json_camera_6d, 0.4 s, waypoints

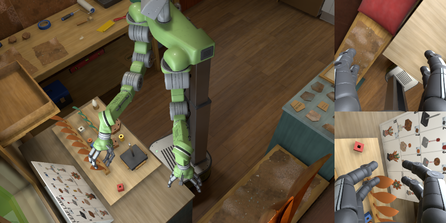R -337 262 1473, -20 92 34, -75 8 -65, 46, tips 18 -31 146, 18 31 146, -18 31 146, -18 -31 147. L 86 356 1420, 7 75 66, -97 -10 22, 126, tips 18 74 147, 18 -74 147, -18 -74 147, -18 74 147. Base. Camera 1540, -6 -60 -80
{"right": {"position": [-0.337, 0.262, 1.473], "rotation": [0.628, 0.390, -0.673, -0.751, 0.080, -0.655], "gripper": 0.046, "thumb": [0.018, -0.031, 0.146], "index": [0.018, 0.031, 0.146], "middle": [-0.018, 0.031, 0.146], "ring": [-0.018, -0.031, 0.147]}, "left": {"position": [0.086, 0.356, 1.420], "rotation": [-0.231, 0.655, -0.719, -0.970, -0.101, 0.220], "gripper": 0.126, "thumb": [0.018, 0.074, 0.147], "index": [0.018, -0.074, 0.147], "middle": [-0.018, -0.074, 0.147], "ring": [-0.018, 0.074, 0.147]}, "base": [0.000, 0.000, 0.000]}

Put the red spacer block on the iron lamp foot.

{"right": {"position": [-0.283, 0.318, 1.518], "rotation": [0.376, 0.267, -0.887, -0.926, 0.148, -0.348], "gripper": 0.046, "thumb": [0.018, -0.031, 0.146], "index": [0.018, 0.031, 0.146], "middle": [-0.018, 0.031, 0.146], "ring": [-0.018, -0.031, 0.147]}, "left": {"position": [0.086, 0.355, 1.420], "rotation": [-0.230, 0.655, -0.720, -0.971, -0.101, 0.219], "gripper": 0.126, "thumb": [0.018, 0.074, 0.147], "index": [0.018, -0.074, 0.147], "middle": [-0.018, -0.074, 0.147], "ring": [-0.018, 0.074, 0.147]}, "base": [0.000, 0.000, 0.000]}
